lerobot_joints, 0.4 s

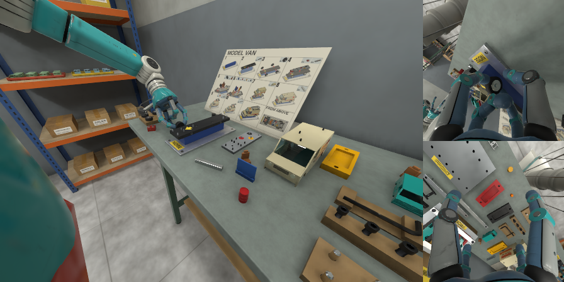R joints 77 76 -53 126 106 -98 -21, 354 -276 253, 0 0 -100, 0 100 0, 126, tips 0 -73 123, 72 0 123, 0 72 123, -72 0 123. L joints 45 84 -73 81 -33 67 68, 390 426 50, -4 -72 -70, 4 70 -72, 0, tips 0 30 123, 17 0 121, 0 17 79, -20 0 123. Torso joints 486. Base. Head 42 32. Camera 143 59 251, 63 56 -53, 66 -75 0
{"right_j1.pos": 76.8, "right_j2.pos": 76.3, "right_j3.pos": -53.2, "right_j4.pos": 125.9, "right_j5.pos": 105.7, "right_j6.pos": -98.4, "right_j7.pos": -21.4, "right_grip.pos": 100, "right_thumb_x.pos": 0.0, "right_thumb_y.pos": -72.6, "right_thumb_z.pos": 123.2, "right_index_x.pos": 72.4, "right_index_y.pos": 0.0, "right_index_z.pos": 123.3, "right_middle_x.pos": 0.0, "right_middle_y.pos": 72.4, "right_middle_z.pos": 123.3, "right_ring_x.pos": -72.4, "right_ring_y.pos": 0.0, "right_ring_z.pos": 123.3, "left_j1.pos": 45.1, "left_j2.pos": 84.1, "left_j3.pos": -73.3, "left_j4.pos": 81.0, "left_j5.pos": -33.5, "left_j6.pos": 67.5, "left_j7.pos": 67.8, "left_grip.pos": 0, "left_thumb_x.pos": 0.0, "left_thumb_y.pos": 30.0, "left_thumb_z.pos": 123.0, "left_index_x.pos": 17.4, "left_index_y.pos": 0.0, "left_index_z.pos": 121.3, "left_middle_x.pos": 0.0, "left_middle_y.pos": 17.4, "left_middle_z.pos": 79.2, "left_ring_x.pos": -20.2, "left_ring_y.pos": 0.0, "left_ring_z.pos": 122.6, "t1.pos": 485.8, "forward.pos": 0.0, "left.pos": 0.0, "turn_left.pos": 0.0, "pan.pos": 41.5, "tilt.pos": 31.9}

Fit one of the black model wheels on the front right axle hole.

{"right_j1.pos": 76.8, "right_j2.pos": 76.3, "right_j3.pos": -53.2, "right_j4.pos": 125.9, "right_j5.pos": 105.7, "right_j6.pos": -98.4, "right_j7.pos": -21.4, "right_grip.pos": 100, "right_thumb_x.pos": 0.0, "right_thumb_y.pos": -72.5, "right_thumb_z.pos": 123.2, "right_index_x.pos": 72.3, "right_index_y.pos": 0.0, "right_index_z.pos": 123.3, "right_middle_x.pos": 0.0, "right_middle_y.pos": 72.3, "right_middle_z.pos": 123.3, "right_ring_x.pos": -72.3, "right_ring_y.pos": 0.0, "right_ring_z.pos": 123.3, "left_j1.pos": 45.2, "left_j2.pos": 84.2, "left_j3.pos": -73.3, "left_j4.pos": 82.9, "left_j5.pos": -33.8, "left_j6.pos": 66.0, "left_j7.pos": 68.9, "left_grip.pos": 0, "left_thumb_x.pos": 0.0, "left_thumb_y.pos": 30.1, "left_thumb_z.pos": 123.1, "left_index_x.pos": 8.0, "left_index_y.pos": 0.0, "left_index_z.pos": 116.9, "left_middle_x.pos": 0.0, "left_middle_y.pos": 17.5, "left_middle_z.pos": 79.4, "left_ring_x.pos": -8.4, "left_ring_y.pos": 0.0, "left_ring_z.pos": 117.3, "t1.pos": 485.8, "forward.pos": 0.0, "left.pos": 0.0, "turn_left.pos": 0.0, "pan.pos": 41.5, "tilt.pos": 31.9}
